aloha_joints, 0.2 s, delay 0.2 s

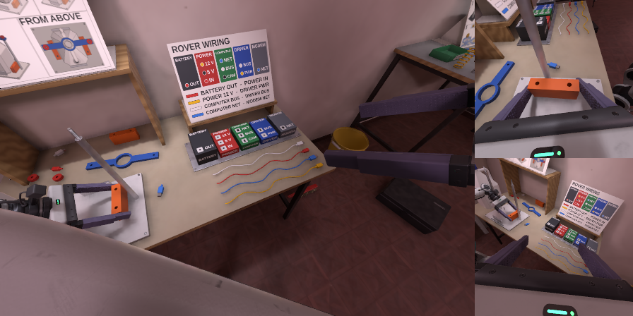R joints 50 54 -19 135 -87 77 2, 396 -98 414, 37 72 -59, 91 -42 4, 128. L joints -33 24 51 98 -92 83 -82, 284 463 59, 60 -47 -64, -62 -78 0, 112. Torso joints 370. Base. Head 16 52. Camera 143 21 612, 60 17 -78, 28 -96 0
[-0.570, 0.411, 0.893, 1.704, -1.599, 1.445, -1.433, 0.88, 0.866, 0.948, -0.338, 2.353, -1.510, 1.340, 0.031, 1.00, 0.370, 0.000, 0.000, 0.000, 0.281, 0.901]

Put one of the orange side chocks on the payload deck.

[-0.562, 0.407, 0.879, 1.677, -1.604, 1.435, -1.458, 0.80, 0.865, 0.949, -0.338, 2.353, -1.510, 1.340, 0.031, 1.00, 0.370, 0.000, 0.000, 0.000, 0.281, 0.901]
